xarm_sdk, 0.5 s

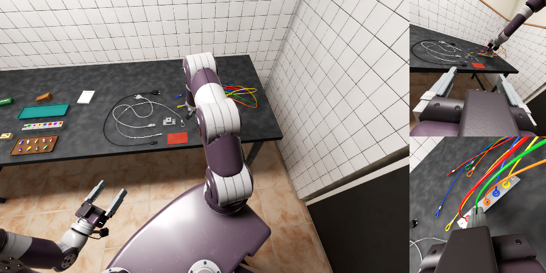R 508 -492 101, 40 -57 -72, -90 -40 -18, 2. L 361 86 160, 43 -90 -7, -88 -44 19, 94. Camera -5 -47 810, 40 -36 -84, -66 -75 0
right.set_servo_cartesian([508.2, -491.7, 100.7, -165.6, -42.2, -76.0])
right.set_gripper_position(21)
left.set_servo_cartesian([360.9, 86.4, 160.3, 110.2, -78.0, 6.1])
left.set_gripper_position(850)

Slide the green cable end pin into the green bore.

right.set_servo_cartesian([531.3, -496.5, 81.7, -178.5, -55.9, -57.6])
right.set_gripper_position(0)
left.set_servo_cartesian([360.9, 86.4, 160.3, 109.9, -78.1, 6.3])
